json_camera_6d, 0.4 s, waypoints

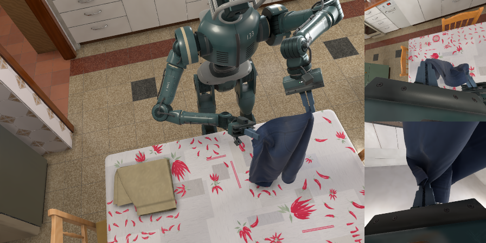R 294 57 1088, 49 30 -82, 87 -15 47, 3. L 412 -41 904, 39 85 35, -86 20 48, 3. Base. Camera 1404, -11 -51 -85
{"right": {"position": [0.294, 0.057, 1.088], "rotation": [-0.023, 0.941, 0.337, 0.871, -0.147, 0.468], "gripper": 0.003}, "left": {"position": [0.412, -0.041, 0.904], "rotation": [-0.337, 0.484, -0.808, -0.857, 0.198, 0.476], "gripper": 0.003}, "base": [0.000, 0.000, 0.000]}

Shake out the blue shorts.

{"right": {"position": [0.280, 0.056, 1.076], "rotation": [-0.111, 0.971, 0.209, 0.749, -0.056, 0.660], "gripper": 0.001}, "left": {"position": [0.419, -0.042, 0.909], "rotation": [-0.449, 0.470, -0.760, -0.811, 0.142, 0.567], "gripper": 0.006}, "base": [0.000, 0.000, 0.000]}
